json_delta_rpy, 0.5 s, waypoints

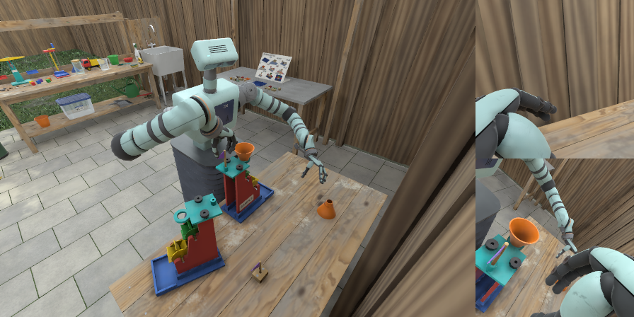R 436 -281 462, -9 -3 -100, 9 100 -3, 34, tips 13 16 104, 20 63 105, 6 62 105. L 583 129 165, 17 -70 -70, -97 2 -25, 81, tips 13 9 104, 20 -87 105, 5 -87 105. Base. Camera 885 -671 867, -57 58 -59, 73 69 -3

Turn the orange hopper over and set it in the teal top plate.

{"right": {"position": {"x": -0.1, "y": -0.2, "z": -0.4}, "rotation": {"roll": 0.1, "pitch": 0.2, "yaw": 0.0}, "thumb": {"thumb_x": -0.1, "thumb_y": 0.1, "thumb_z": 0.0}, "index": {"index_x": 0.0, "index_y": -0.1, "index_z": 0.0}, "middle": {"middle_x": 0.0, "middle_y": 0.1, "middle_z": 0.0}}, "left": {"position": {"x": 41.8, "y": 77.7, "z": -75.3}, "rotation": {"roll": -20.2, "pitch": 8.6, "yaw": 20.5}, "thumb": {"thumb_x": 0.1, "thumb_y": 0.2, "thumb_z": -0.1}, "index": {"index_x": 0.0, "index_y": -0.2, "index_z": 0.0}, "middle": {"middle_x": -0.1, "middle_y": -0.1, "middle_z": 0.0}}, "base": {"forward": 0.0, "left": 0.4, "turn_left": 0.0}}
